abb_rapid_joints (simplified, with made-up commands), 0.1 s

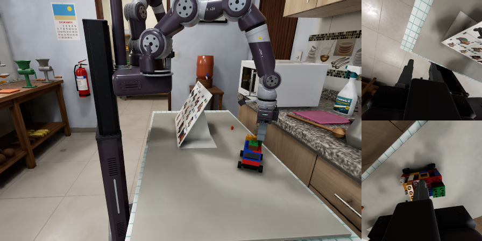R joints 32 48 26 84 0 23 10, 415 -412 943, 1 -1 -100, -66 -75 0, 0. L joints 40 -7 35 118 0 35 -41, 265 362 1138, 0 0 -100, -2 -100 0, 40. Torso joints 858. Base. Camera -119 -949 1262, 32 88 -34, 94 -34 1
T_ROB_R: MoveAbsJ [32.2,47.5,25.7,83.6,-0.3,22.7,9.7], v10, fine, tool0;
T_ROB_R: g_MoveTo 0.0;
T_ROB_L: MoveAbsJ [40.2,-7.1,34.6,117.5,0.3,35.0,-41.3], v10, fine, tool0;
T_ROB_L: g_MoveTo 39.9;
Set_torso [858.1];
Set_base [0.0,0.0,0.0];

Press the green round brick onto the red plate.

T_ROB_R: MoveAbsJ [32.2,47.2,25.8,83.9,-0.3,23.0,9.7], v20, fine, tool0;
T_ROB_L: MoveAbsJ [40.2,-7.2,34.5,117.6,0.3,35.2,-41.3], v10, fine, tool0;
Set_base [0.1,-0.1,0.0];
